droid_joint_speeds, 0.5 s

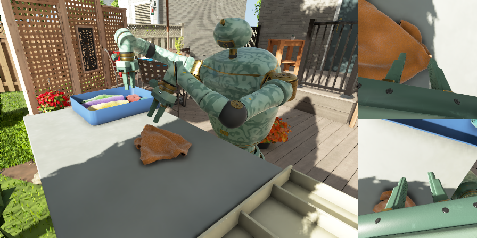R joints 138 50 -101 93 -112 124 61, 552 -279 989, 0 3 -100, -86 -50 -1, 40. L joints 99 5 -68 98 100 -126 -56, 563 -62 905, 44 -16 -88, -9 -99 13, 43. Torso joints 151. Base. Camera 975 620 1232, -58 -72 -39, -78 62 1

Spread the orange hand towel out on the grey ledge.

[0.00, 0.00, 0.00, 0.00, 0.00, 0.00, 0.00, 0.64, 0.06, 0.10, 0.14, -0.22, 0.34, -0.13, -0.69, 0.61, 0.000, 0.000, 0.000, 0.000]
